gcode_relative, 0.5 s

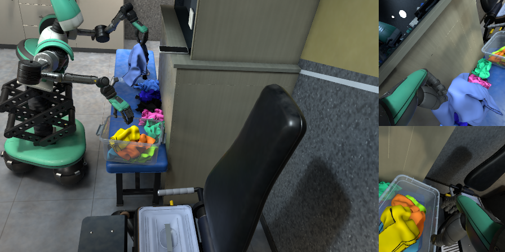R 436 -504 290, 1 -1 -100, 80 -61 1, 72, tips 15 3 124, 21 90 125, 4 90 125, -12 91 121, -27 92 108. L 623 7 493, 1 0 -100, -82 58 -1, 0, tips 15 -36 125, 21 -50 125, 5 -50 126, -13 -48 122, -27 -49 109. Base. Camera 248 -1901 1300, 31 75 -59, 95 -30 11

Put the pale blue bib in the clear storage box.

M100 (base) -12.4 -30.2 0.8
